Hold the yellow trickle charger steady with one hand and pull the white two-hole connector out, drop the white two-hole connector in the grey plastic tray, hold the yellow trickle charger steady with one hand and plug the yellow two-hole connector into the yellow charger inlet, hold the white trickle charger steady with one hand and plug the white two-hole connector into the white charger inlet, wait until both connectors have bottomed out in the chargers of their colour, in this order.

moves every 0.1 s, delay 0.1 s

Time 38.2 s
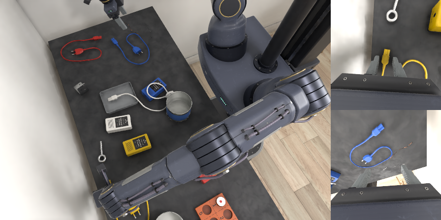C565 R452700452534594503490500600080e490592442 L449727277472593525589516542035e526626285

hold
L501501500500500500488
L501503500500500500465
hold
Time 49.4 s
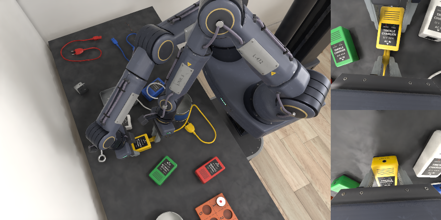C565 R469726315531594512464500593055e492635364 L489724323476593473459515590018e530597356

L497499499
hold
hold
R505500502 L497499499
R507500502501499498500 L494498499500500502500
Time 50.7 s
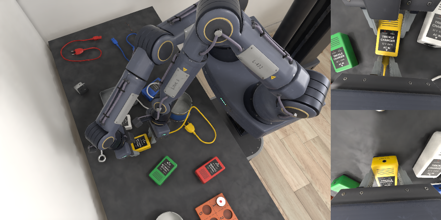C565 R469726315532594513463500593055e492635364 L486724322478594475459515590018e528597350

R510501502501500498500 L493498499
R511502503501500497500 L487496498499501504500
L486496498
L488496498
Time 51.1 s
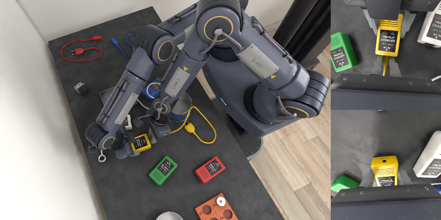C565 R469726315532594513463500593055e492635364 L486724321477594474459515590018e528597351

R510501502502500498500 L493497499499500504500
R508501502501500499500 L497498499499500503500
R505500501 L500499499
R502500501500501500500 L501500500499500502500
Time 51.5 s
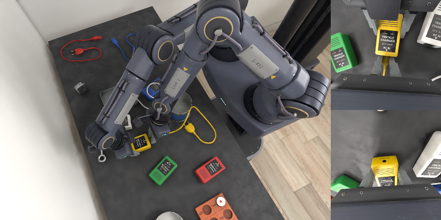C565 R469726315532594513463500593055e492635364 L486724321477594475459514590018e528597351

L501500500
hold
R501499500500500500500
L501499500
R501499501500500500525 L501499500499499500522
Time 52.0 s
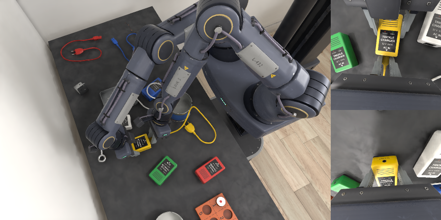C565 R469726315532594512463500593055e492635364 L486724321476593474459514590018e529597352

hold
hold
hold
L501499500500500500500
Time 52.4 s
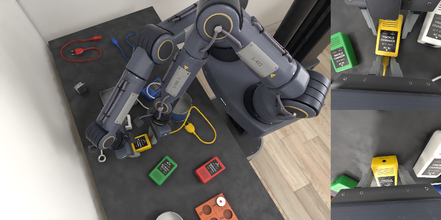C565 R469726315532594512463500593070e492634364 L486724321476593473459515590031e529598353

hold
R501498500
R501491501
R501482503
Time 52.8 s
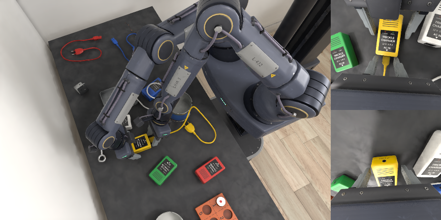C565 R469726315532594513463500593080e492635364 L486724321476593473459515590040e529597353

R498473513500501500500
R494470526
R489477539500502500500
R487486548500502500500
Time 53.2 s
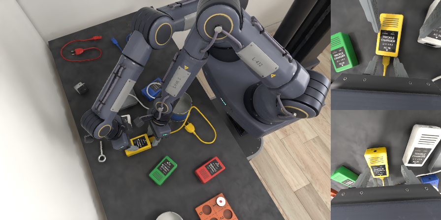C565 R467715322532594512464500593080e491624369 L486724321476593473459515590040e529597353

R486491552500503500500
R487492552 L501498500
R487492551500502500500 L501491500
R487491552501503500500 L500483502
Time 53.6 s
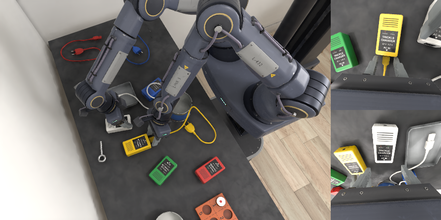C565 R461711343532594510467501595080e486611382 L486723321476593473459515590040e529597353

R487491551501503500500 L493474510501501499500
R487492552500502500500 L485471519502501498500
R487492550500502500500 L475480528504501498500
R486492551501503500500 L469490535504502497500
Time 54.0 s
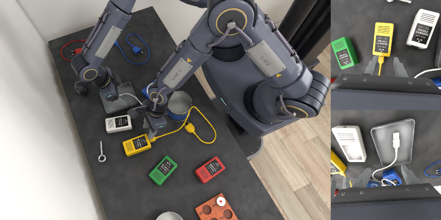C565 R455708365532594509471501596080e484604396 L481713327477594476460514590040e533590350

R486492551501503500500 L466496538505502496500
R487492550500502500500 L466497539505502497500
R487492551500502500500 L466498540505503497500
R487492551500502500500 L466498540505503497500
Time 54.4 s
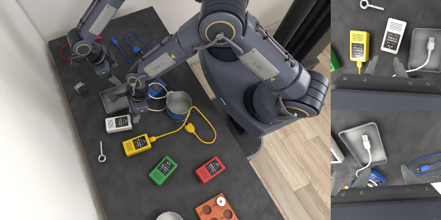C565 R449705387533594508475500597080e483599408 L467711343482597483463510592040e530594347

R488492551500503500500 L466499539505502497500
R487491550501503500500 L467501538505502498496
R488492547501502500500 L470505536505503498500
R489492543500502500500 L472509531505503498494
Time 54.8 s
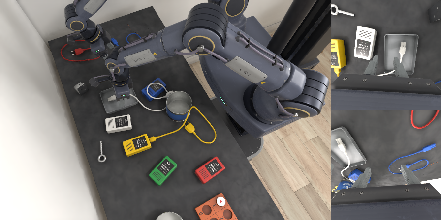C565 R443702408533594507478500598080e483598420 L452712359486598490467505594040e523605349

R492494534 L480512523504502498500
R495496523501501500500 L488511514503501499500
R498497511 L495506506
hold
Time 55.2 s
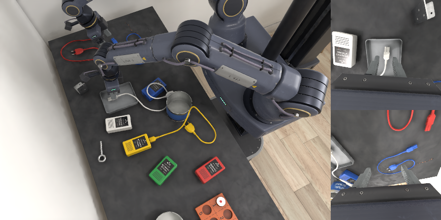C565 R439700421534594507480500598080e482598427 L444717368489599495469501595034e517619351

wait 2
L501499500
hold
R502499499
R502499498
hold
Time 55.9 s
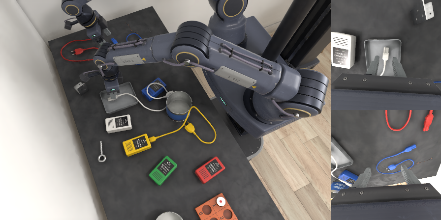C565 R439700421534594507480500598080e482598427 L444717368488599495469501595034e517620351

hold
hold
L501506500
L501513500500500501500
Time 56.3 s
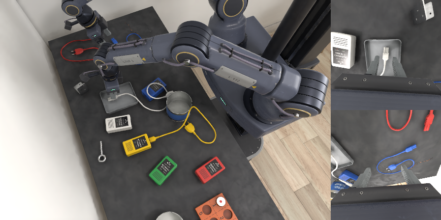C565 R439700421534594507480500598080e482598427 L444717368488599495469501595034e517620351

L502516500
L502514500500501501500
L502513500
L503511500
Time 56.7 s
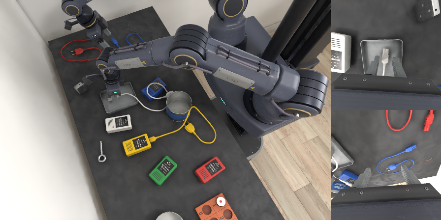C565 R439700421534594507480500598080e482598427 L444724369487599495470501595034e516623352

L502506500
hold
L502499499
hold
